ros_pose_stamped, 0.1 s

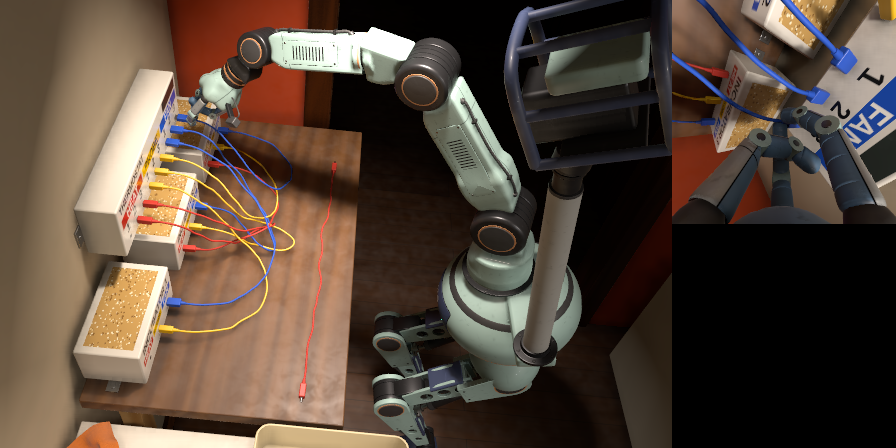R 649 -181 193, 61 -2 -80, 79 -3 61, 15, tips 0 28 101, 9 -1 145, -9 -1 146. Base. Camera 345 939 1129, -2 -67 -74, -100 -5 7
pose: {position: {x: 0.6494, y: -0.1806, z: 0.1933}, orientation: {x: 0.682, y: 0.658, z: 0.225, w: 0.228}}
gripper: {position: 0.0147}
thumb: {thumb_x: 0.0000, thumb_y: 0.0281, thumb_z: 0.1012}
index: {index_x: 0.0093, index_y: -0.0012, index_z: 0.1452}
middle: {middle_x: -0.0085, middle_y: -0.0009, middle_z: 0.1459}
base: {forward: 0.0000, left: 0.0000, turn_left: 0.000}

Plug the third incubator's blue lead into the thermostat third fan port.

pose: {position: {x: 0.6611, y: -0.1800, z: 0.1939}, orientation: {x: 0.681, y: 0.658, z: 0.225, w: 0.229}}
gripper: {position: 0.0221}
thumb: {thumb_x: 0.0000, thumb_y: 0.0282, thumb_z: 0.1011}
index: {index_x: 0.0069, index_y: 0.0142, index_z: 0.1477}
middle: {middle_x: -0.0090, middle_y: 0.0139, middle_z: 0.1468}
